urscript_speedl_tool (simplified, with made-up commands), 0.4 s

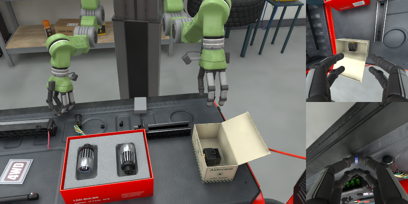R -358 663 707, -13 94 -30, 91 0 -41, 1, tips 19 -9 145, 18 8 145, -18 5 146, -18 -5 146. L 183 483 582, 5 94 -34, -9 34 93, 63, tips 18 40 147, 18 -40 147, -18 -39 147, -18 39 147. Camera 686, 1 65 76, 100 -1 0

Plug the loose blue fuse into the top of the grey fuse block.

right: speedl(in_tool([0.000, 0.000, 0.000, 0.00, 0.00, 0.00]), a=5)
right: rq_move(255)
right: set_thumb([0.000, 0.032, -0.023])
right: set_index([0.000, -0.040, -0.042])
right: set_middle([0.000, -0.040, -0.044])
right: set_ring([0.000, 0.039, -0.045])
left: speedl(in_tool([0.000, 0.000, 0.000, 0.00, 0.00, 0.00]), a=5)
left: rq_move(128)
left: set_thumb([0.000, 0.000, 0.000])
left: set_index([0.000, 0.000, 0.000])
left: set_middle([0.000, 0.000, 0.000])
left: set_ring([0.000, 0.000, 0.000])
